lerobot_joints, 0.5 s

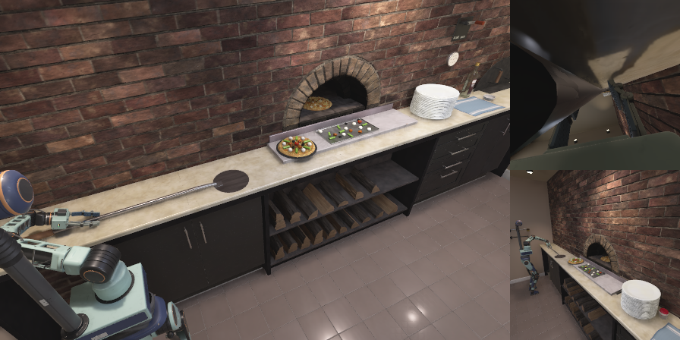R joints -66 75 -57 74 -2 82 -65, 520 100 -7, -1 -91 -42, 100 -1 1, 60. Torso joints 408. Base. Camera -777 -316 1030, 75 -29 -60, -40 -92 -5
{"j1.pos": -65.7, "j2.pos": 75.0, "j3.pos": -56.9, "j4.pos": 73.8, "j5.pos": -2.3, "j6.pos": 81.8, "j7.pos": -65.0, "grip.pos": 44, "t1.pos": 407.8, "forward.pos": 0.0, "left.pos": 0.0, "turn_left.pos": 0.0}

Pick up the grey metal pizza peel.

{"j1.pos": -65.6, "j2.pos": 75.0, "j3.pos": -56.9, "j4.pos": 73.8, "j5.pos": -2.3, "j6.pos": 81.8, "j7.pos": -65.0, "grip.pos": 11, "t1.pos": 407.8, "forward.pos": 0.0, "left.pos": -0.1, "turn_left.pos": 0.0}
